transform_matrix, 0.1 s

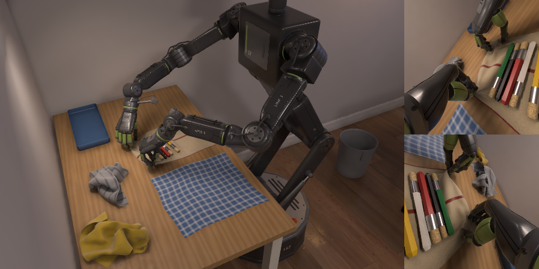R 603 -137 794, 1 0 -100, 63 78 0, 34, tips 13 18 124, 21 67 125, 4 66 125, -13 65 122, -28 69 109. L 567 28 813, 0 -1 -100, -88 47 -1, 0, tips 11 -42 125, 22 -47 125, 1 -50 126, -12 -47 122, -28 -49 109. Base. Camera 771 1011 1672, -31 -73 -60, -91 42 -4
right matrix: -0.778 0.628 0.007 0.603 0.628 0.778 -0.004 -0.137 -0.007 0.001 -1.000 0.794; gripper: 0.034; thumb: 0.013 0.018 0.124; index: 0.021 0.067 0.125; middle: 0.004 0.066 0.125; ring: -0.013 0.065 0.122; little: -0.028 0.069 0.109
left matrix: -0.471 -0.882 0.005 0.567 -0.882 0.470 -0.011 0.028 0.008 -0.009 -1.000 0.813; gripper: 0.000; thumb: 0.011 -0.042 0.125; index: 0.022 -0.047 0.125; middle: 0.001 -0.050 0.126; ring: -0.012 -0.047 0.122; little: -0.028 -0.049 0.109
base: 0.000 0.000 0.000

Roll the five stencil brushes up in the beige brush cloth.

right matrix: -0.778 0.629 0.004 0.600 0.629 0.778 -0.001 -0.136 -0.003 0.002 -1.000 0.789; gripper: 0.029; thumb: 0.015 0.019 0.124; index: 0.021 0.063 0.125; middle: 0.004 0.061 0.125; ring: -0.013 0.060 0.122; little: -0.028 0.064 0.109
left matrix: -0.470 -0.882 0.005 0.567 -0.882 0.470 -0.011 0.028 0.008 -0.009 -1.000 0.813; thumb: 0.019 -0.078 0.106; index: 0.018 -0.030 0.116; middle: 0.005 -0.039 0.120; little: -0.028 -0.050 0.109
